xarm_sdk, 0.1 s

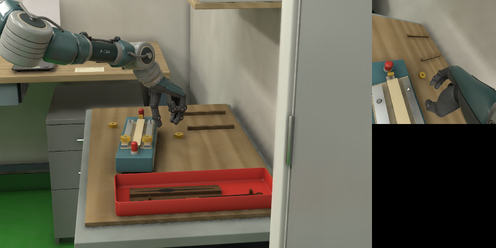R 538 -187 85, -1 -1 -100, 85 53 -1, 34, tips 15 22 124, 23 72 125, 6 71 125, -10 40 66, -22 39 59. Base. Camera 415 -1785 623, 10 94 -32, 99 -11 0
arm.set_servo_cartesian([538.0, -187.1, 85.4, -179.4, 0.3, 121.9])
arm.set_gripper_position(303)
arm.move_thumb(15.2, 22.2, 123.8)
arm.move_index(23.4, 71.6, 125.2)
arm.move_middle(5.9, 71.3, 125.1)
arm.move_ring(-10.0, 40.2, 65.9)
arm.move_little(-21.7, 39.2, 59.2)
base.move(0.0, 0.0, 0.0)

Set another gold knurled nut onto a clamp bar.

arm.set_servo_cartesian([551.0, -167.7, 76.3, -179.8, 0.1, 140.0])
arm.set_gripper_position(304)
arm.move_thumb(15.5, 22.4, 123.8)
arm.move_index(23.3, 71.9, 125.1)
arm.move_middle(5.9, 71.2, 125.1)
arm.move_little(-21.4, 39.3, 59.3)
base.move(0.0, 0.1, 0.0)
